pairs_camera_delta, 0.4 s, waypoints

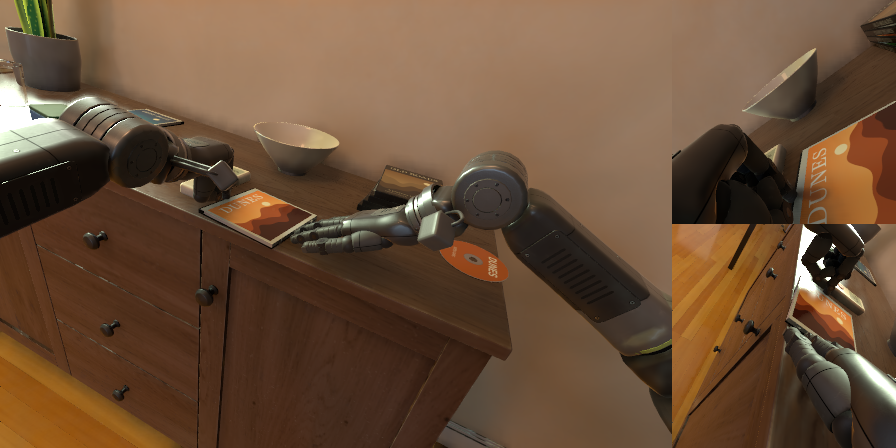R 19 82 457, -26 83 49, -81 -46 36, 30, tips 55 104 74, 27 144 97, 4 153 102, -18 145 97, -39 121 88. L -188 -48 536, -8 56 83, -30 78 -56, 0, tips 21 -44 81, 17 -52 126, 6 -43 74, -10 -40 66, -22 -39 60. Camera 264, 21 -86 -47

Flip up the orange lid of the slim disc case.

R: position x=-2 y=+0 z=+2 rotation rx=-0.1 ry=+0.0 rz=+0.0 grip=+1 index index_x=+0 index_y=+0 index_z=+0 middle middle_x=+0 middle_y=+0 middle_z=+0 ring ring_x=+0 ring_y=+0 ring_z=+0 little little_x=+0 little_y=-1 little_z=+0 | L: position x=-1 y=+22 z=+11 rotation rx=-1.6 ry=-0.3 rz=+0.3 thumb thumb_x=+0 thumb_y=+0 thumb_z=+0 index index_x=+1 index_y=+8 index_z=-3 middle middle_x=+0 middle_y=+0 middle_z=+0 ring ring_x=+0 ring_y=+0 ring_z=+0 little little_x=+0 little_y=+1 little_z=+0
